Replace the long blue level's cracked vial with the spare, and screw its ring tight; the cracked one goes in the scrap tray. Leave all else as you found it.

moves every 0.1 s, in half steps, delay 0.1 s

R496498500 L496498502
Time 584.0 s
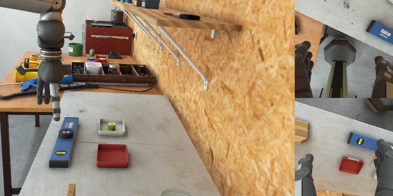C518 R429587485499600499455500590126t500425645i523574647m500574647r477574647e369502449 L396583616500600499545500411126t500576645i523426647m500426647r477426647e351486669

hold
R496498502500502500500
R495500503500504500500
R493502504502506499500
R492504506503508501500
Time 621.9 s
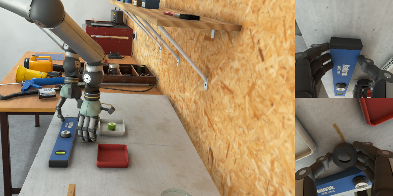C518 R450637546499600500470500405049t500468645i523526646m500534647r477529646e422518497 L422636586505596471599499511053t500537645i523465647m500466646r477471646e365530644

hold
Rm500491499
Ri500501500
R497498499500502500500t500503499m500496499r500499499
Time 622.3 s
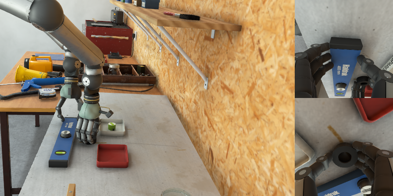C518 R450639546500600500462499407049t500468645i523526646m500534647r477529646e422519498 L422636586505596471599499511053t500537645i523465647m500466646r477471646e365530644

R497498499500504500500t500500499i500499500m500499500r500500499
R498500501502506499500t500499500i500501500m500501500r500501500
R498500501502506499500
R498498501500506500500t500499500i500502500m500501500r500502500
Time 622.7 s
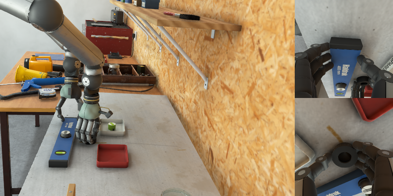C518 R450639546500600500459500409051t500467645i523527646m500536647r477530646e421519497 L422636586505596471599499511053t500537645i523465647m500466646r477471646e365530644

R500498500500508500500t500499500i500502500m500501500r500502500
R498496501500510500500t500495500i500505500m500505500r500505500
R497490499500512500500t500492500i500511501m500508500r500509501
R498476501500524500500t500492500i500511501r500509501
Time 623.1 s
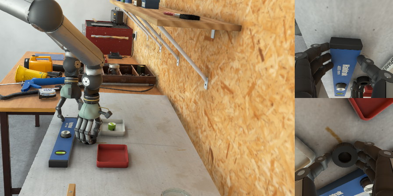C518 R450639547500600500453500412057t500464645i523530646m500538647r477533646e421520497 L422636586505596471599499511053t500537645i523465647m500466646r477471646e365530644

R500460500500542500500m500503500
R479450497500556500500i500504500r500503500
R445450492500562500500m500498500e492482457
R419460489501566502500
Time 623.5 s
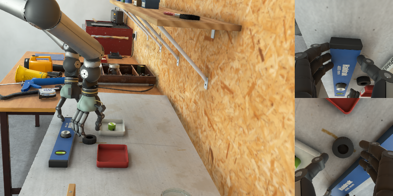C518 R447630546500600500427500432068t500458645i523540647m500543647r477540647e420517492 L422636586504596471599499511053t500537645i523465647m500466646r477471646e365530644

R410474489499568503500i500501500
R420488491499566503500
R438498493500560500500
R460502495500544500500
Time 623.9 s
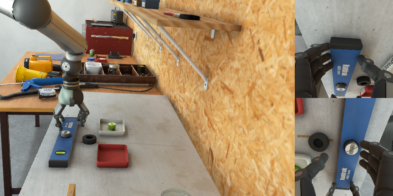C518 R430626544500600500403500475066t500458645i523541647m500542647r477541647e417517482 L422636586505596471599499511053t500537645i523465647m500466646r477471646e365531644

R483502497501522502500 Lr500509497
R496500500
hold
hold
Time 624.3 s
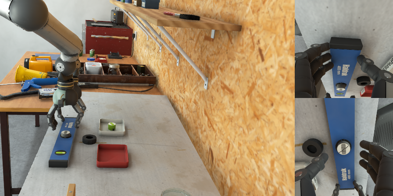C518 R426626543500600501401500490066t500458645i523541647m500541647r477541647e415518480 L422636586505596471599499511053t500537645i523465647m500466646r477471646e365531644

R500512500t500504500i500497500m500497500r500497500
R501526497500502500500t500507500i500493500m500493500r500493500
R498530496t500510500i500490500m500490500r500490500
R499524498t500502500i500499500m500499500r500499500
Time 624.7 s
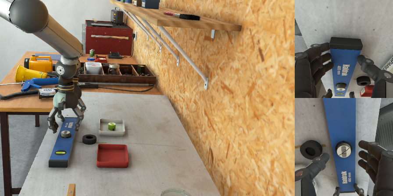C518 R426630543499600501400500490058t500461645i523537647m500537647r477537647e415519480 L422636586505596471599499511053t500537645i523465647m500466646r477471646e365531644

R498516501499500498500t500506499i500497499m500497499r500497499
R498510501t500502500i500497500m500497500r500497500
Rt500501500i500499500m500499500r500499500
R498500501t500506500i500497500m500497500r500497500
